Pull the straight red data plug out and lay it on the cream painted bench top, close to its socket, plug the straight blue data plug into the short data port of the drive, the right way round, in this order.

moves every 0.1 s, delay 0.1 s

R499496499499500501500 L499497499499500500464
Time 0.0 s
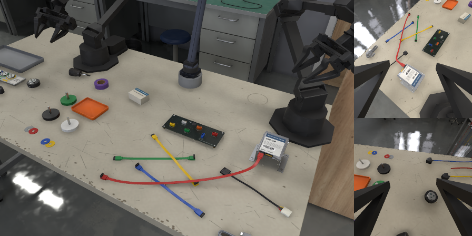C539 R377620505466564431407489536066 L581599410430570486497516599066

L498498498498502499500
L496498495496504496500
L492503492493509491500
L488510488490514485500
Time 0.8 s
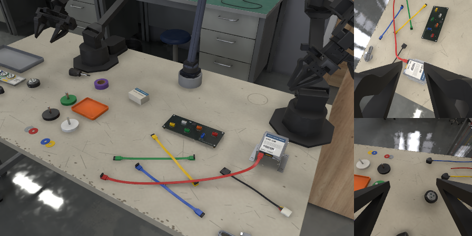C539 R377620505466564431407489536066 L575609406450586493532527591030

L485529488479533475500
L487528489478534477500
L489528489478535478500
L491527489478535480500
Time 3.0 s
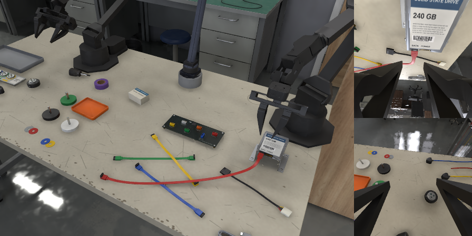C539 R377620505466564431407489536066 L564640397474586456585499447030

L494521486501499498500
L493524485
L493523486501499499500
L494519488
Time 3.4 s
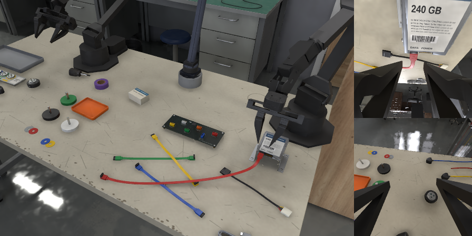C539 R377620505466564431407489536066 L563647393476587457585498448030

L495516490
L496511493
L497507495
L499504496
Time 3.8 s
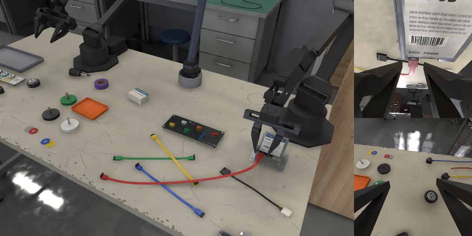C539 R377620505466564431407489536066 L561652391477587457586498448030

hold
hold
hold
L499499499499500500470
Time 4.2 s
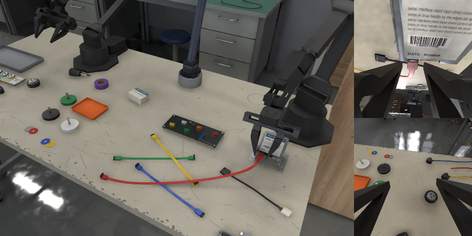C539 R377620505466564431407489536066 L561653390477587457586498449030

hold
hold
hold
hold
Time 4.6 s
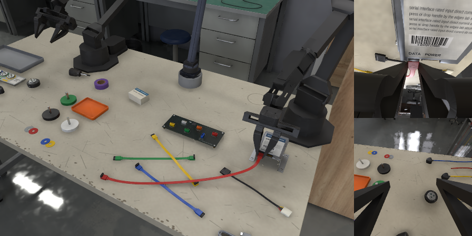C539 R377620505466564431407489536066 L561653390476587457586498449013

hold
L499499499
L496495496499501501500
L493491493498501503500
L491489490497501503500
L489487487496501504500
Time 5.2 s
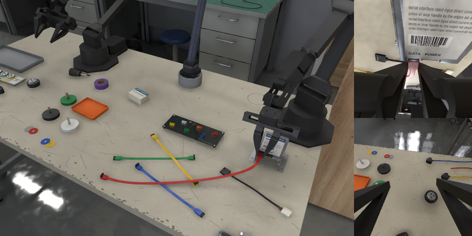C539 R377620505466564431407489536066 L561653390476587457585498448013

L488486485
L487486484
L487488483497500504500
L488490484498499503500
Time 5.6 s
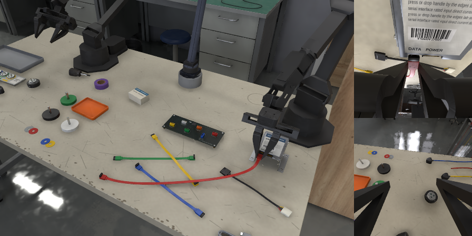C539 R377620505466564431407489536066 L559652387475586456585498447013

L490497486
L492500488501499501500
L493499490
hold
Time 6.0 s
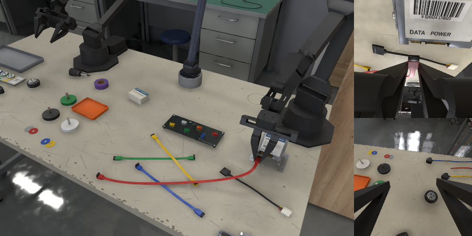C539 R377620505466564431407489536066 L558652385476587457585498448013

hold
hold
L498497495499505501500
L502500495499510501500
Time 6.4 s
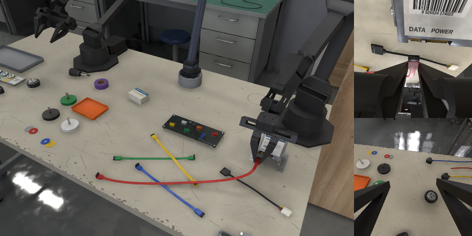C539 R377620505466564431407489536066 L558653384476587457585498448013

L505503492500519501500
L509506489501525501500
L509504484501529503500
L508502480502529505500
